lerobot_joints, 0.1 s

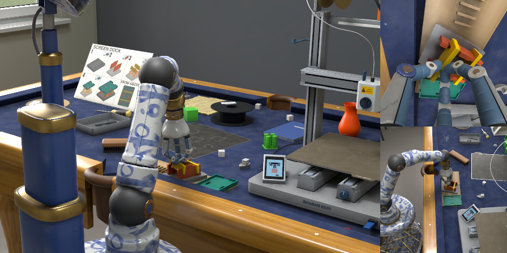R joints -21 22 20 95 -13 62 52, 447 274 74, 9 -2 -100, 99 -10 9, 1, tips 0 -11 145, 4 6 143, -5 6 145. Torso joints 328. Base. Camera -801 -1188 794, 63 71 -30, 75 -66 1
{"j1.pos": -21.4, "j2.pos": 21.5, "j3.pos": 20.5, "j4.pos": 95.1, "j5.pos": -13.3, "j6.pos": 62.0, "j7.pos": 52.4, "grip.pos": 1, "thumb_x.pos": 0.0, "thumb_y.pos": -10.7, "thumb_z.pos": 144.6, "index_x.pos": 4.3, "index_y.pos": 6.1, "index_z.pos": 143.0, "middle_x.pos": -5.2, "middle_y.pos": 6.2, "middle_z.pos": 144.7, "t1.pos": 327.7, "forward.pos": 0.0, "left.pos": 0.0, "turn_left.pos": 0.0}

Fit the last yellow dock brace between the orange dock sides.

{"j1.pos": -21.8, "j2.pos": 21.6, "j3.pos": 20.4, "j4.pos": 94.8, "j5.pos": -13.6, "j6.pos": 62.6, "j7.pos": 52.7, "grip.pos": 24, "thumb_x.pos": 0.0, "thumb_y.pos": 17.4, "thumb_z.pos": 124.8, "index_x.pos": -23.8, "index_y.pos": -14.0, "index_z.pos": 114.1, "middle_x.pos": 25.9, "middle_y.pos": -15.2, "middle_z.pos": 112.5, "t1.pos": 327.2, "forward.pos": 0.2, "left.pos": 0.0, "turn_left.pos": 0.0}
